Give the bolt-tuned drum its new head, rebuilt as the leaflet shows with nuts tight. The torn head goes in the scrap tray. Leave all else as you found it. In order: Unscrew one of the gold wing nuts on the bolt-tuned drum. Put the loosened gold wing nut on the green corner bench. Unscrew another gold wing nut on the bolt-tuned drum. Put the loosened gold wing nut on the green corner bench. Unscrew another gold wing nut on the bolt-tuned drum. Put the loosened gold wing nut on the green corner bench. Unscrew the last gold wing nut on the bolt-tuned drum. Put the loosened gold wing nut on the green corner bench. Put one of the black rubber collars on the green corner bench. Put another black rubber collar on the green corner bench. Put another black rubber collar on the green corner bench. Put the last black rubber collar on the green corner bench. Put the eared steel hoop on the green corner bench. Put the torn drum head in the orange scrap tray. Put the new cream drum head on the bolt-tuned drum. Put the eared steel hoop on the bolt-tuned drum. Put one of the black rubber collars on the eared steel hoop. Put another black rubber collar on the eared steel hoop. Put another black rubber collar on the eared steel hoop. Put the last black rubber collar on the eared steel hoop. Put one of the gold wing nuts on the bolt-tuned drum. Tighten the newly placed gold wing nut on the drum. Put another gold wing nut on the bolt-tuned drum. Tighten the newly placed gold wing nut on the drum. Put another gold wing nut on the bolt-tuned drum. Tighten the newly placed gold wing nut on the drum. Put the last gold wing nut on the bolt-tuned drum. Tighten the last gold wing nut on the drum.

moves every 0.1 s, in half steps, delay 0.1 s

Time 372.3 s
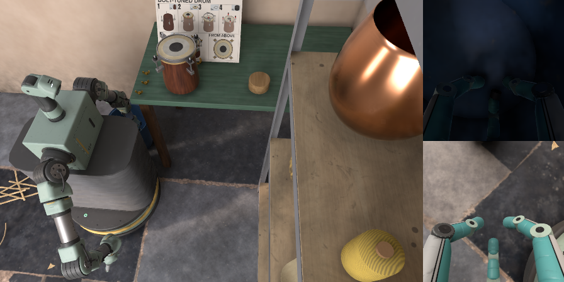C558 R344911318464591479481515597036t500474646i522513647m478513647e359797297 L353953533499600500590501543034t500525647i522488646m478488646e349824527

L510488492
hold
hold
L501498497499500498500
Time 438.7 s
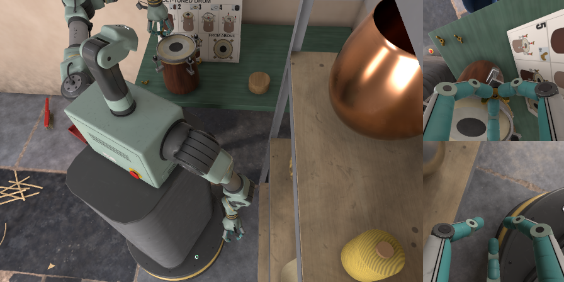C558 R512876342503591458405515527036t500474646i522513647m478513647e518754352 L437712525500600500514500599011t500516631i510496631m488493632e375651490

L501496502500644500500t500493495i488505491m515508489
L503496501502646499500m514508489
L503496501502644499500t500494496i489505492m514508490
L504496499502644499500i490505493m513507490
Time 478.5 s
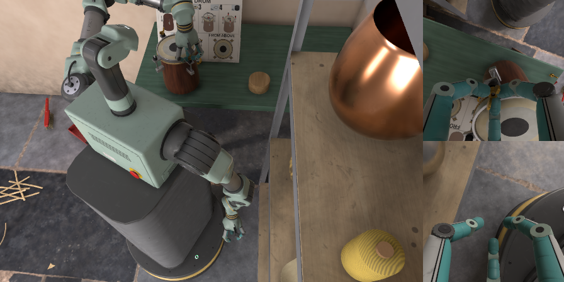C558 R512876342503591458405515527036t500474646i522513647m478513647e517754352 L469712483501600500427500431010t500513631i512493632m489496631e401637488

L499496498500498500500t500499499i497502498m503501498
L499498496500496500500t500501500i501500500m499500500
L499498496500492500500t500502500i502499500m498499500
L499498496500484500500t500503500i503498500m497498500
L499498496500446500500t500505500i503498500m497497500
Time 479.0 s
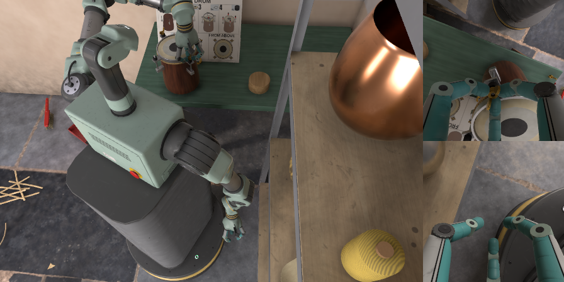C558 R512876342503591458405515527036t500474646i522513647m478513647e517754352 L469712482500600500431500428015t500515631i514492632m486495631e401637488

L499498496500404500500t500513501i510494500m488491500
L499498498500372500500t500514503i510494501m488492501
L499498498500362500500t500513503m491493501
L500496500500360500500t500506501i505497500
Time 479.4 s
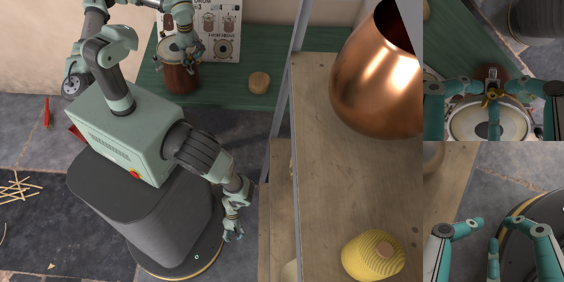C558 R512876342503591458405515527036t500474646i522513647m478513647e517754352 L470712482500600500489500401041t500530633i524486633m475487632e401639489

L499496498500358500500t500500499
L499498498500358500500t500498499
L499498498500360500500
L497498499500360500500
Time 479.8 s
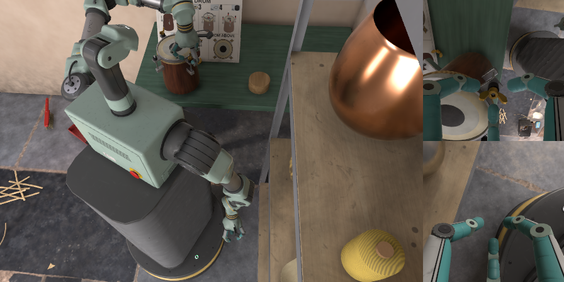C558 R512876342503591458405515527036t500474646i522513647m478513647e517754352 L470712482500600500567500426044t500530633i526485632m474485632e400641489

L497496499500360500500
L497498497500358500500e503512503
L499498496500360500500
L499498498501360502500
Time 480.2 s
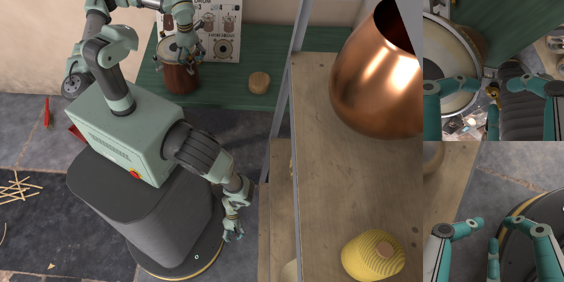C558 R512876342503591458405515527036t500474646i522513647m478513647e517754352 L469712482500600500600500502044t500530633i526485632m474485632e400643490

L499498498501360502500
L499498498500360500500
L499498498502360499500
L497496499502360499500
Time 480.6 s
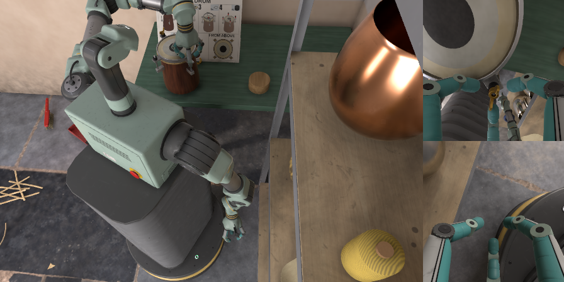C558 R512876342503591458405515527036t500474646i522513647m478513647e517754352 L470712482500600500565500576044t500530633i526485632m474485632e400646491

L497498499500358500500
L499498498500358500500
L499498498500366500500
L499498498500406500500
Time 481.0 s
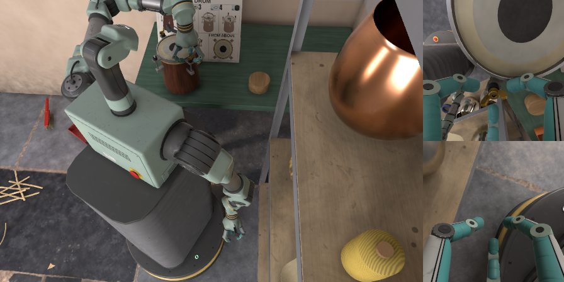C558 R512876342503591458405515527036t500474646i522513647m478513647e517754352 L470712482500600500486500599044t500530633i526485632m474485632e400650492

hold
hold
hold
hold
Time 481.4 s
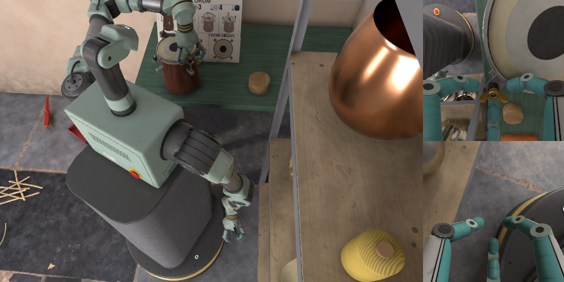C558 R512876342503591458405515527036t500474646i522513647m478513647e517754352 L470712482500600500466500594044t500530633i526485632m474485632e400651492

L497498497t500490500i493504500m507504500
Lt500487500i490506500m510506500
L496496495t500488500i490506500m510506500
L499496496t500491500i490506500m510506500
Lt500501499i497502498m503502498
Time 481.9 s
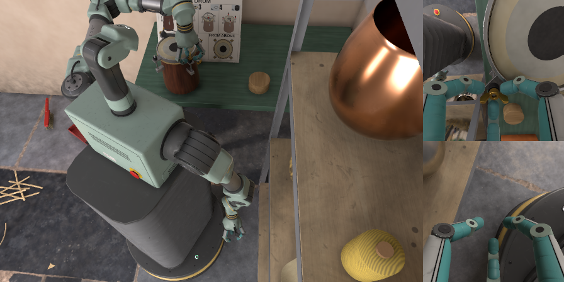C558 R512876342503591458405515527036t500474646i522513647m478513647e517754352 L469712482500600500467500594021t500517633i517490633m484491633e400651492

L499498498498508501500t500495496i490506493m510506493
L499498498498544501500t500488491i483510486m517510485
L498498501500586500500t500484489i480511483m521512482
L498496501500616500500i483508486
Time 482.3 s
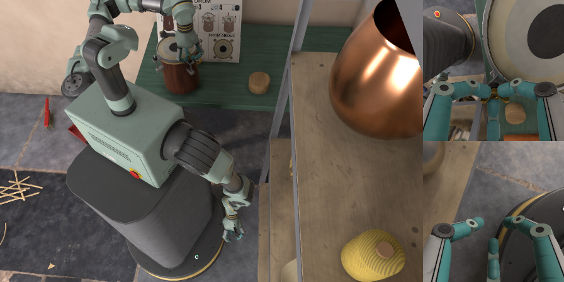C558 R512876342503591458405515527036t500474646i522513647m478513647e517754352 L469712482499600499479501598010t500514631i511496629m488493630e400650492

L498496501502626499500i483507487
L500496500500628500500t500487490i484507488
L500496500500628500500t500488491i485506489m518510485
L500498500500628500500t500489491i486505490m517510486
